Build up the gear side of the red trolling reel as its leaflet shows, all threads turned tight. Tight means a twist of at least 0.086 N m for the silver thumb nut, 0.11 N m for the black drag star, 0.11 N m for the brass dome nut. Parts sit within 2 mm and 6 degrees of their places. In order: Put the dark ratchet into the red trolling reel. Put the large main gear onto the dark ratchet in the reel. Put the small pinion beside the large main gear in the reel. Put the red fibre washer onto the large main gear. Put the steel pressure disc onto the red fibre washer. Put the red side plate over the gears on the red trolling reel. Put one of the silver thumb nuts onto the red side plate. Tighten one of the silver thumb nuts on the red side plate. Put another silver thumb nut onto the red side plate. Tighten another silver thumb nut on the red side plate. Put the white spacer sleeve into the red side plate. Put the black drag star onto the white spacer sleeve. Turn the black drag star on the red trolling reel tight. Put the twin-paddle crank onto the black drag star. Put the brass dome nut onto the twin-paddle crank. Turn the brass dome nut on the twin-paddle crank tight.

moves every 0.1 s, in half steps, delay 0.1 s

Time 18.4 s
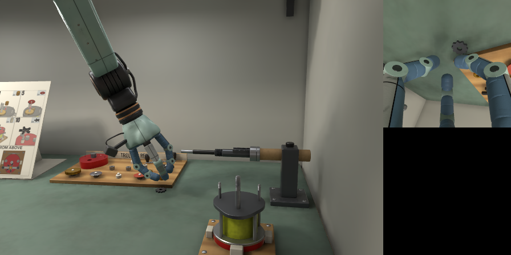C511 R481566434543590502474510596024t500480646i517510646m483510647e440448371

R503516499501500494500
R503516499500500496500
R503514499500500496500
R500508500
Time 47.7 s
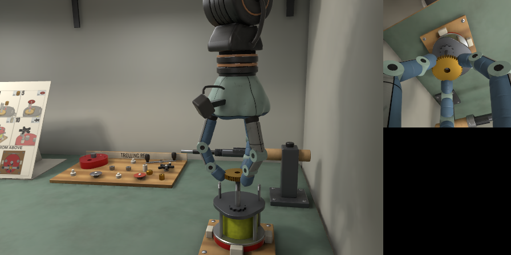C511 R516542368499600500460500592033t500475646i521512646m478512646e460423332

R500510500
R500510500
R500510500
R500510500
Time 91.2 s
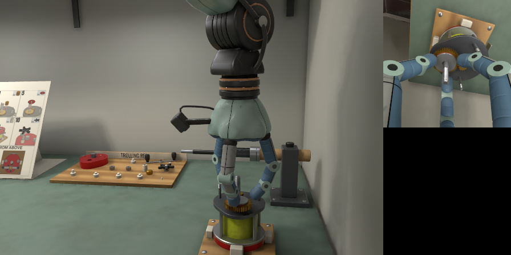C511 R517549368500600500547501588033t500475646i521512646m479512647e463426334

R488444516501496498500
R479432530501492498500
R465430552506484492500
R452432570511480483500
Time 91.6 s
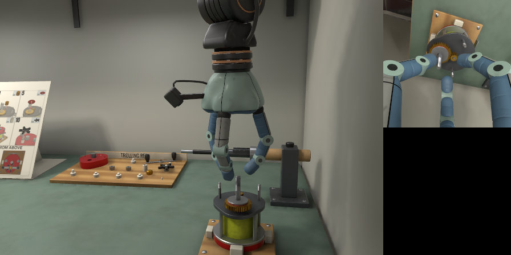C511 R514537374502600501542498591033t500475646i521512646m479512647e454420332

R443440579519476476500
R440448584527474473500
R439456586531474473500
R439464586535474475500
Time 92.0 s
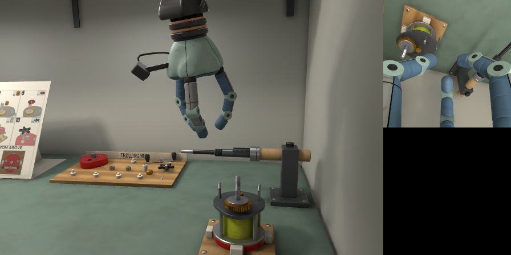C511 R502524392519596519522477595033t500475646i521512646m479512647e440413327

R438468588538474478500
R438468590536474482500
R438466592529474486500
R438468592522476491500
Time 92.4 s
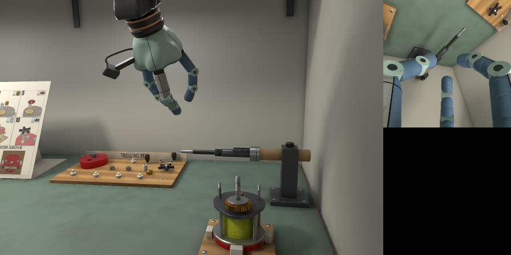C511 R489516412527584546499452588033t500475646i521512646m479512647e434410324

R435470595515476496500
R433472594510476498500
R431480593508476497500
R430492592508476497500
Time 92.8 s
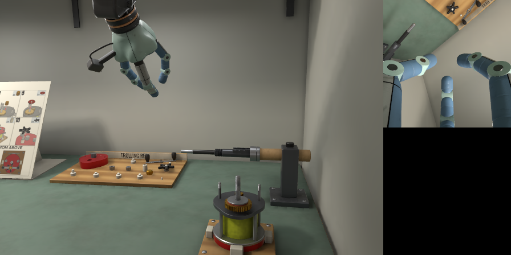C511 R475510433521578559481444581033t500475646i521512646m479512647e434412330

R428510591508476497500
R424526590505478498500
R424542585498480499500
R427552580490480502500
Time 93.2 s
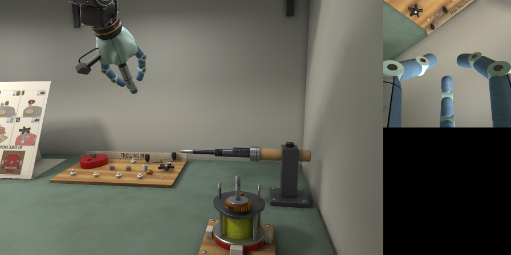C511 R458513452512575565467441574033t500475646i521512646m479512647e433419343

R429562576479478503500
R430568573469480505500
R432574569464480505500
R436574566463482502500
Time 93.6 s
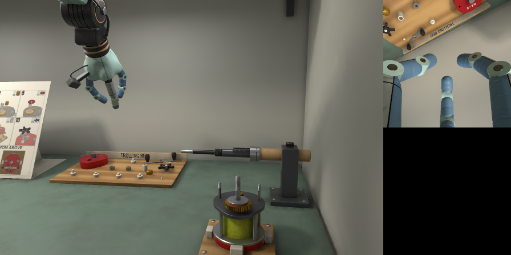C511 R442527468501586550457455578033t500475646i521512646m479512647e431434363

R438578563464486496500
R441582560466490492500
R450578551477492493500
R459574542487492494500
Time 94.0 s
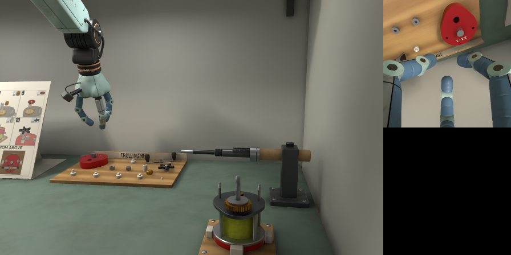C511 R429545481500597525448479583033t500475646i521512646m479512647e425464382

R472562529495494497500
R482552518
R490536511
R497524505
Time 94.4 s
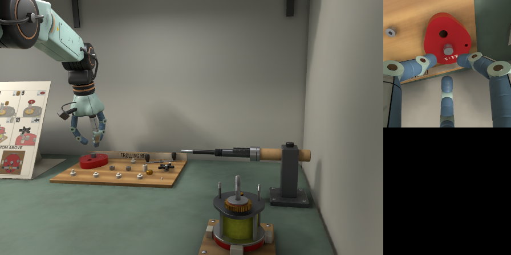C511 R423558486501598521445483582033t500475646i521512646m479512647e422481387

R501510503
hold
hold
hold
R500502500500498500500t500504500i496498500m504498500
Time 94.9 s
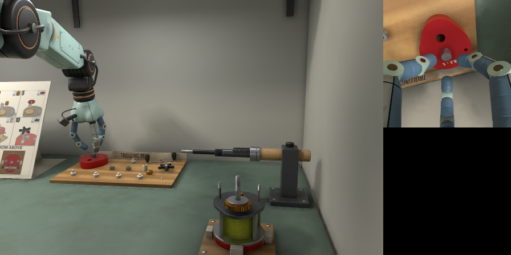C511 R423560486501598521445483582033t500475646i521512646m479512647e422482387

R500504500
R500506500t500504500
R498506499501498498500i497498499m504498499
R498506499t500505498i493496497m507496497
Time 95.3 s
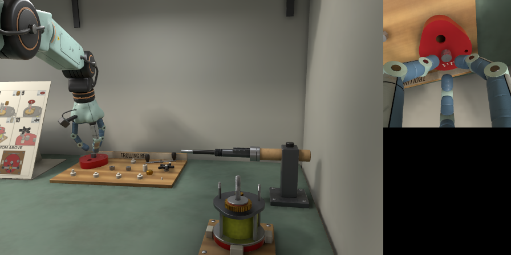C511 R423561486501598521443483581024t500480646i517510646m483510647e422482387

R497506501502498501500t500501500i498499499m503498499
R500510500t500504499i495497498m505497498
R500510500500498500500t500499502i503502502m496502502
R500508500t500499501
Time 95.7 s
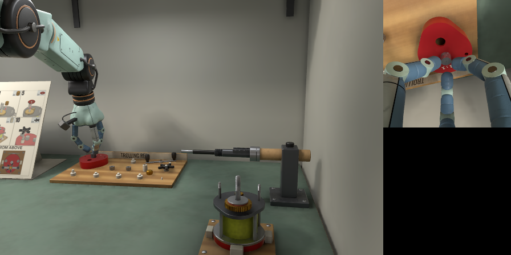C511 R423563486501598522442482580015t500483646i513508645m487507645e422482388

R500508500500498500500i504502502
R500508500t500499500
R500508500
R499508502
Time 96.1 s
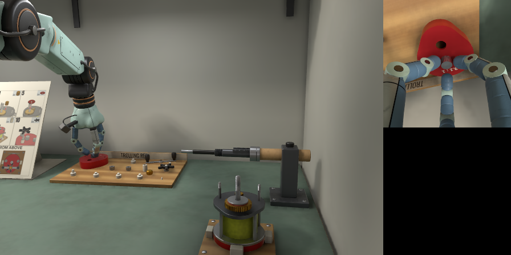C511 R423565486500598522442482579022t500481647i516509647m483510647e422483388

R499506502
R500506500
hold
hold
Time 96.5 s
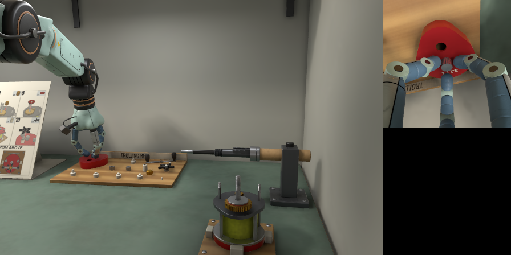C511 R423566486500598522442482579022t500482646i516509647m483510647e422484388

R500504500
Rt500498501
hold
Rt500503501i496498500m505497500
hold
Rt500504501i496497500m505497500
Rt500504501i498499500m505497500
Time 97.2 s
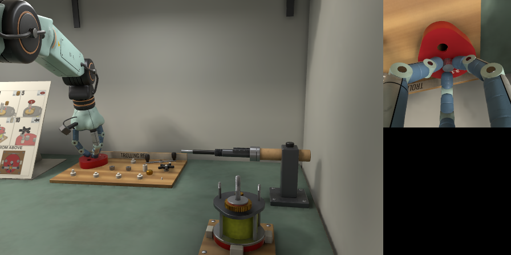C511 R423566486500598522442482579014t500486646i514508647m487507647e422484388

Rt500502500i500500499m501499499
Rt500509495i487492492m513493492
Rt500518489i475486483m524486482
Rt500524483i468481474m532482473
Rt500523485i469482476m531482475
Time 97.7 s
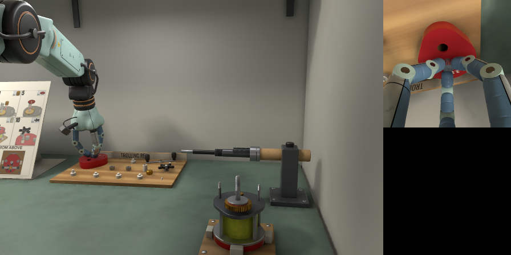C511 R423566486500598522442482579010t500489646i512507646m489507646e422484388

R500496500
R500492500
R500484500
R500480500
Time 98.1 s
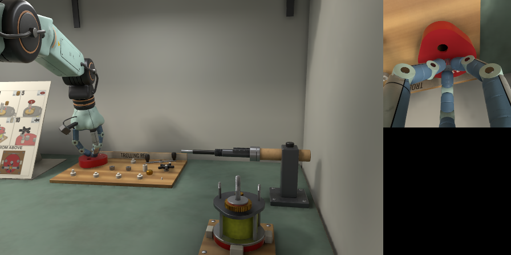C511 R423565486500598522442483579008t500489645i512507646m490506645e422483388

R498476499i469483475m525485480
R500474500
R500474500
R500480500i471481476m525485479
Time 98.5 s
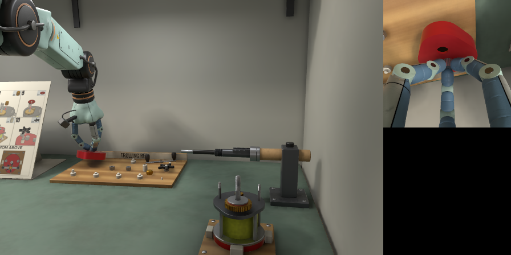C511 R423560486500598522442482579006t500490645i511508645m493505645e422480387

R500488500
hold
R500498500
hold
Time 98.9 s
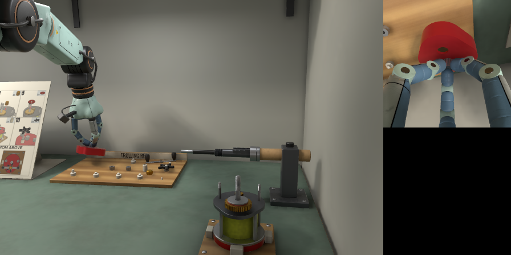C511 R423557486500598522442482579006t500489645i511507645m493505645e422479387

R500500500501500498500
R501500494504500497500
R503500486507500495500i472480476
R504502479511500492500
R503504472514500489500
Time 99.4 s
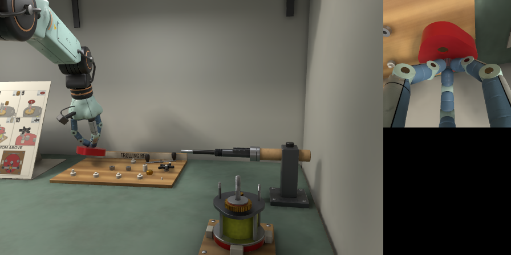C511 R423558485504597526441481579006t500489645i511507645m493505645e421469384

R504506469517500488500
R504510466517500488500
R503514468517500488500
R503516468517500488500
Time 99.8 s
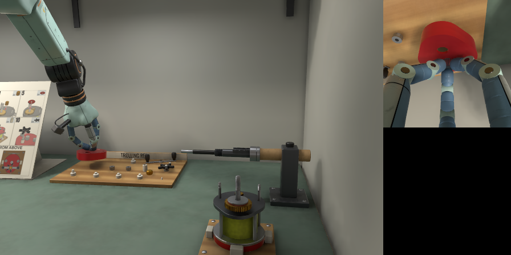C511 R425559478512592538439477576005t500489645i511507645m493505645e421456379

R502518470513500493500
R503518477506500496500
R502516487t501522485i472479476m524485479
R502512496
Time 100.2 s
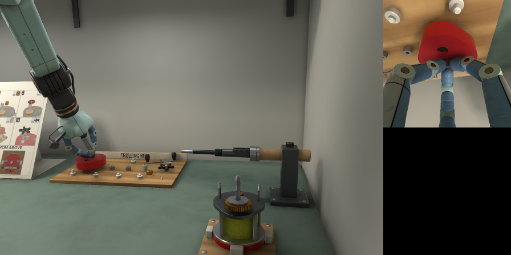C511 R425563473516588545438473573005t500489645i511507645m493505645e420452377

R501508498
hold
R500500500
Rt501523485i472479475m524486480
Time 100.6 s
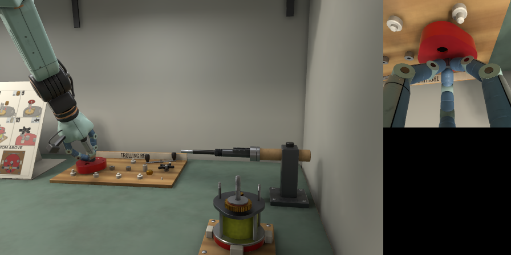C511 R425564472516588545438474574005t500489645i511507645m493505645e420453377

hold
R500502500
R500504500
R500504500t501523485m523486481
R500504500t501523485
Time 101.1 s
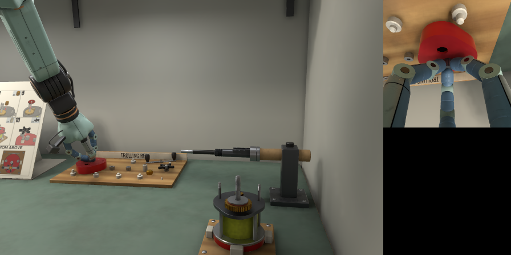C511 R425565472516588545438474574005t500489645i512507645m493505645e420453378

R500504500t501523485
R500506500t501523485
R500506500t501523484
R500500500t501523484
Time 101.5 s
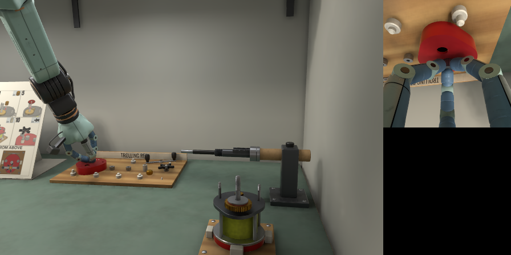C511 R425566473516588545438473574005t500489645i511507645m493505645e420454378

Rt501523484
Rt501523484i471478474m522486481
Rt502523484
Rt502523484m522486482
Rt502524484
Rt501516490i480485485m515491489
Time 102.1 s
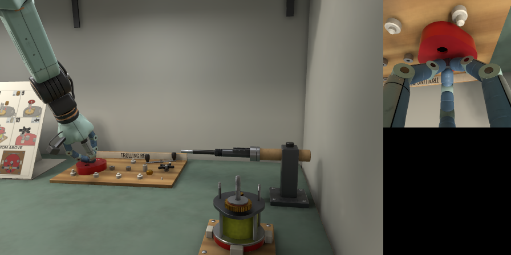C511 R425566473516588545438474574006t500488645i512507646m493504645e420454378

Rt500504498i495496497m504498498
Rt500498500i501501500m499501500
R500500500t500497500i503502500m497502500
R500500500t500496500i503502500m496502500
hold
Rt500499500i501500500
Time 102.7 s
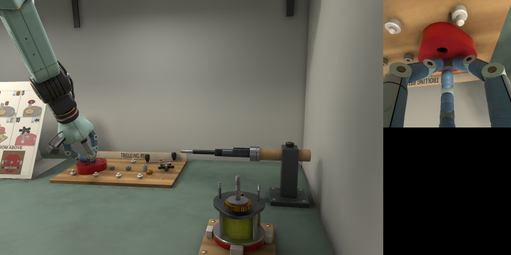C511 R425565473516588545438474574014t500484645i515509646m489506645e420454378

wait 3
R500498500
R500496500
R500496500t500499500m497502500
R502494501492500503500t500497501i501500501m496503501
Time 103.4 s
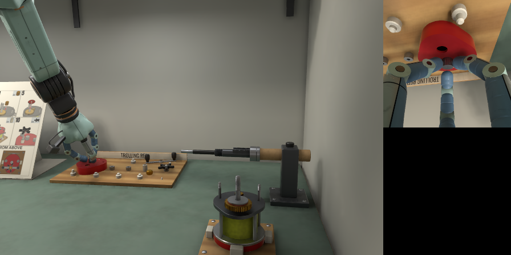C511 R425565473516588545438474574015t500484645i515509646m488507645e420453377

R503490504484500505500i501501501m496502501
R502488505478502509500t500497501m497502501
R502488505473502509500i501500500
R499486506472500511500i501500500
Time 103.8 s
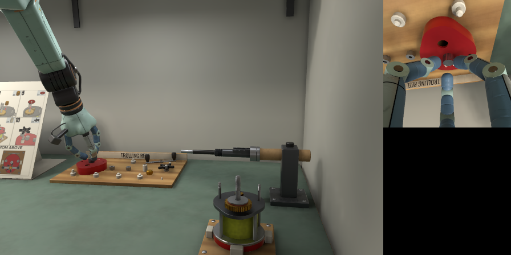C511 R426563473512595530440482578021t500481646i516510647m484509646e421457379

R499486506471500513500
R502488505472500511500
R502492505473500509500
R500496504478502509500
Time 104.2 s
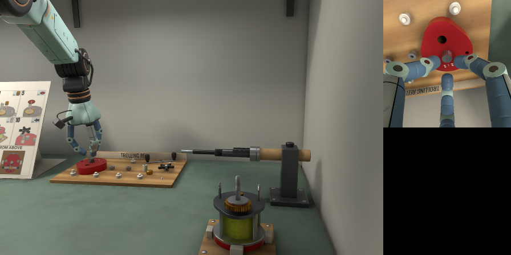C511 R425560474503599510441494580022t500481646i517509647m484510646e423470385

R501500503483502507500
R500502500492500503500
hold
hold
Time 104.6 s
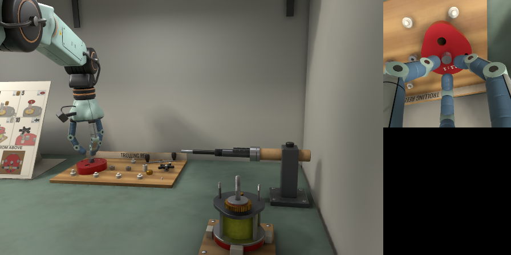C511 R425560474500600502441498581022t500481646i517510647m484510646e423479387

hold
R502512501500496500500
R502524501498494499500
R502528501
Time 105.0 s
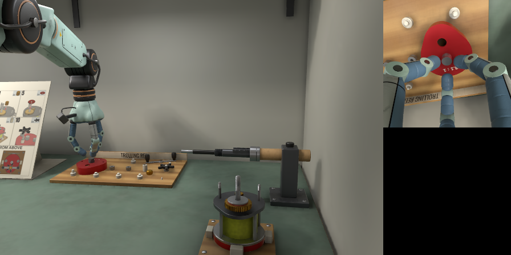C511 R425562474500600502439499580022t500481646i517510647m484510646e423482387

R501526503500498500500
R502516501
hold
R500500500
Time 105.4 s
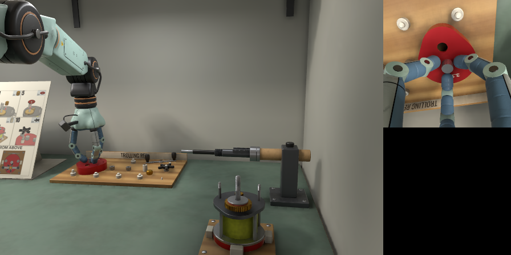C511 R425566474500600502439499579022t500481646i517510647m484510646e423484388

hold
Rt500504500i496498500m504498500
hold
Rt500504500i495498500m504497500
Rt500504500i495497500m504497500
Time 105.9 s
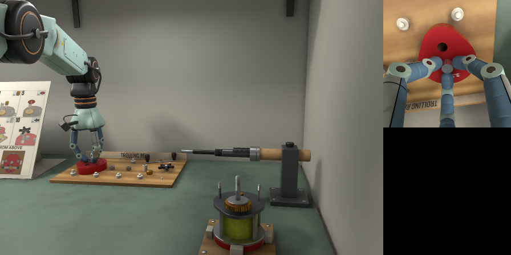C511 R425566474500600502439499579015t500484646i514508647m487508646e423484388

Rt500504500i497498500m504497500
Rt500501500i498499499m501499499
Rt500510495i486492492m513493492
Rt500519488i475485481m524486482
Rt500525484i469482474m531483475
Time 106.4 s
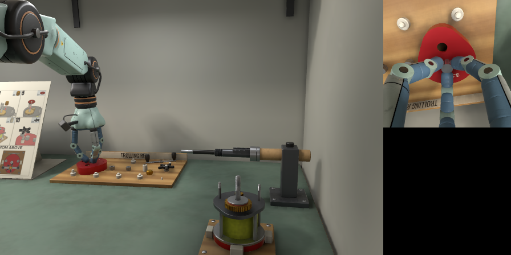C511 R425566474500600502439499579011t500486646i512507647m489507646e423484388

R500494500m530483475
R500488500t500523485m529483476
R500484500
R500480500
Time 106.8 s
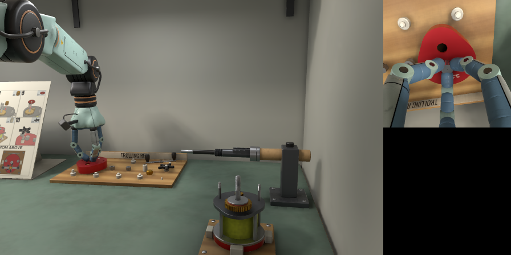C511 R425565474500600502439499579009t500487645i511507646m489506646e423483388

R500476500
R500474500
R500476500
R500480500
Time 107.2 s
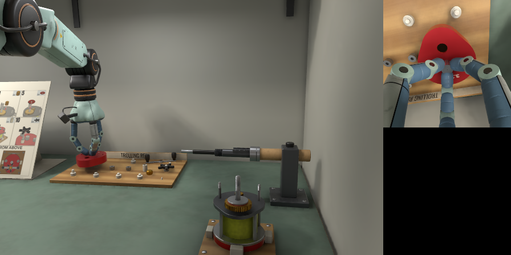C511 R425560474500600502439499579009t500487645i511507646m489506646e423480387

R500488500
hold
R500498500
hold
R500496500
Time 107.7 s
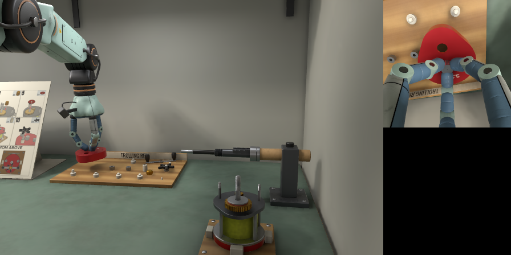C511 R425557474500600502439499579009t500487645i511507646m489506646e423480387

R504484496
R511466492502502501500
R524450483506502501500
R537438471514504503500
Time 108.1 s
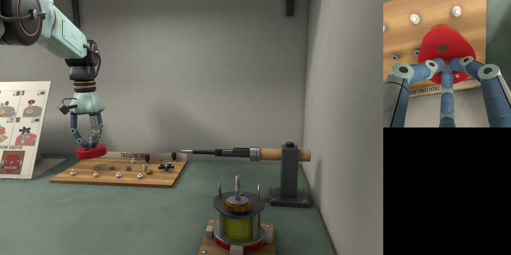C511 R427552473500600503439498580009t500487645i511507646m489506646e425470384

R548432461527504504500
R554432453536502504500
R560436447541502498500
R562440444545502491500
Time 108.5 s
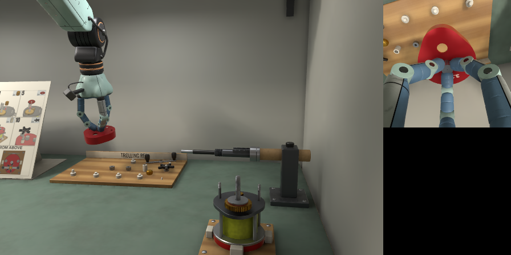C511 R438538465498597525441478578009t500488645i511507646m489506646e431439367

R565444436545502486500
R568444431543500481500
R571446424532498480500
R571452419517498479500
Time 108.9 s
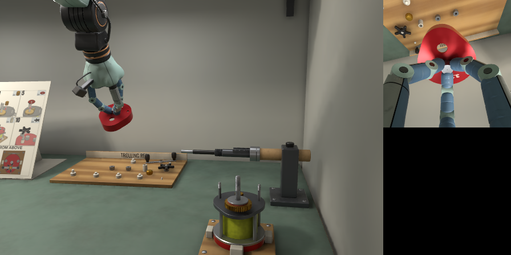C511 R453525452508583556438461568009t500488645i511507646m489506646e434420345

R571460415505498480500
R568466409495498482500
R566476403490498484500
R564484402490498484500
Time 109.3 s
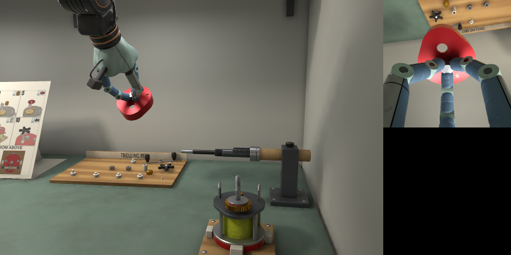C511 R468516433518579559432467565009t500488645i511507646m489506646e433412329

R565490401487500485500
R565498401484502488500
R570504403476502495500
R577508409465504503500
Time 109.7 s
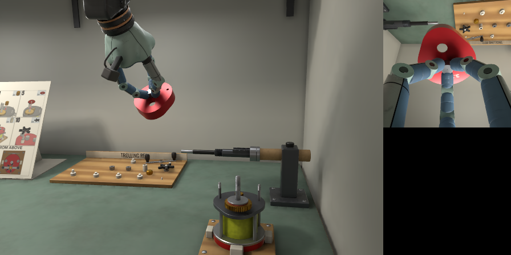C511 R482514411526582551429481567009t500488645i511507646m489506646e431408318

R579512417456506512500
R579514426453508519500
R583520427454510524500
R587528429461512530500
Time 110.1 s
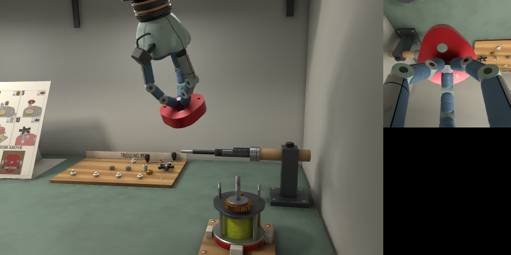C511 R498516392518596523433495574009t500488645i511507646m489506646e439411323

R582536434470514530500
R574544441479514525500
R555546456488512514500
R535546470496510504500
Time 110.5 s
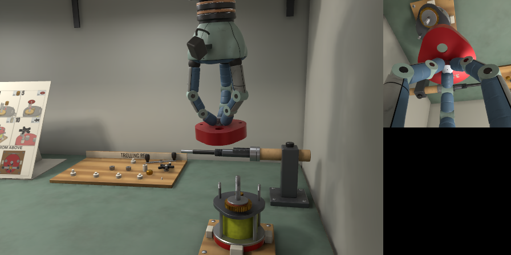C511 R515525378499600504441497580009t500488645i511507646m489506646e455419330

R520538483
R509528491
R502516496
R500506500
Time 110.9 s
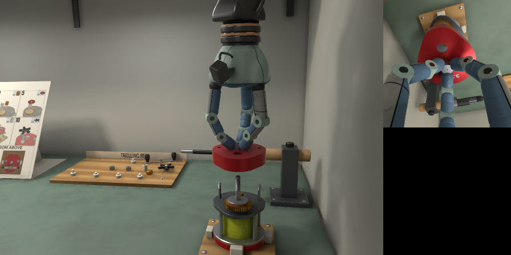C511 R518532375499600503443497582009t500488645i511507646m489506646e458422332

hold
hold
hold
R500502500499502502500i470481475m530484476
R498504499501504503500
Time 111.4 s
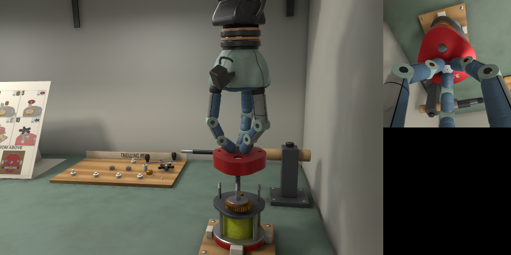C511 R518533375498600502444497583009t500488645i511507646m489506646e459422332

R501506498
R501508498
R500512500
R500512500
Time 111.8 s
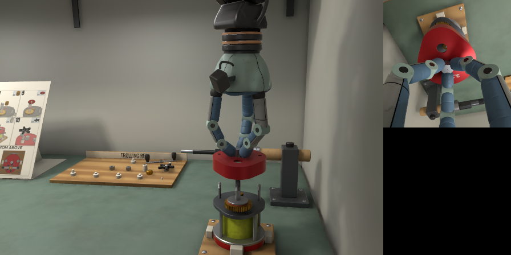C511 R518535374498600503445496583009t500488645i511507646m490507646e459423332

R500510500
R500510500
R500510500
R500510500
